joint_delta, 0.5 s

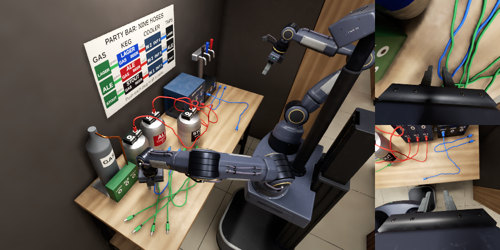R joints -6 -27 -4 107 -22 84 -1, 277 -329 1162, 26 0 -97, -1 -100 0, 31. L joints 36 51 26 76 -47 58 -49, 535 390 808, 0 0 -100, -82 -57 0, 24. Torso joints 498. Base. Camera 106 814 1759, 36 -64 -68, -86 -50 1

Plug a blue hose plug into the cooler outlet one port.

R500501500500500500500500 L499518492495493485503500 B500500500
